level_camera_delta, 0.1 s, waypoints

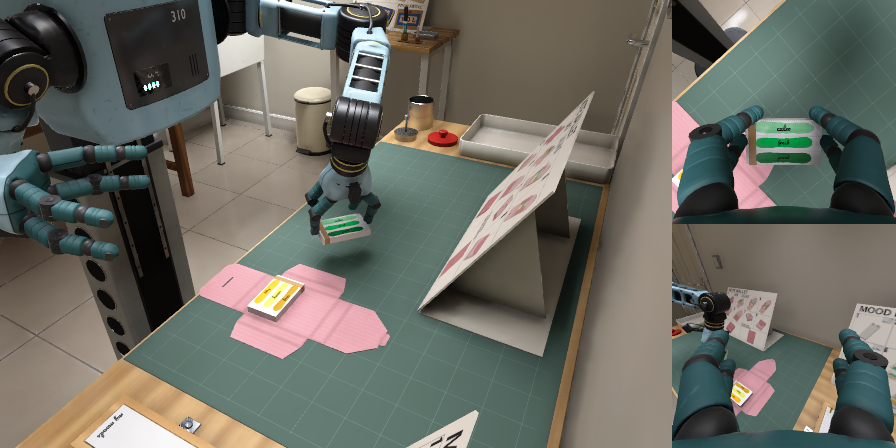R -223 246 431, 99 14 9, 9 3 -100, 112, tips 19 -66 131, 19 66 131, -19 66 131, -19 -66 131. L -1 470 749, -12 93 34, 94 0 33, 47, tips 19 34 131, 19 -29 130, -19 -50 131, -19 50 131. Base. Camera 552, -1 55 84, 100 1 0

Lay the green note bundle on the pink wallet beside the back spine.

R500500500500500500500 L492500467499536500501t500500499i500500500m500514500r500487501 B500499500
